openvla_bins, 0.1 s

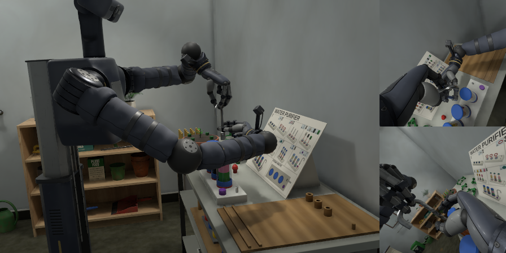R 126 3 1235, -86 -5 51, 50 -23 83, 27, tips 15 26 124, 23 68 125, 6 68 125, -10 41 60, -22 40 55. L 106 -77 1195, 5 98 20, -92 -3 38, 2, tips 15 -36 124, 23 -52 125, 6 -54 125, -11 -42 56, -22 -41 51. Base. Camera 502, -5 -98 -20

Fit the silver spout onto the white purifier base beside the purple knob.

128 128 128 128 128 128 77 128 128 128 128 128 128 128 128 128 128 129 129 128 128 128 128 128 128 128 128 128 0 128 128 128 128 128 128 128 128 128 128 128 128 128 128 128 128 128 128
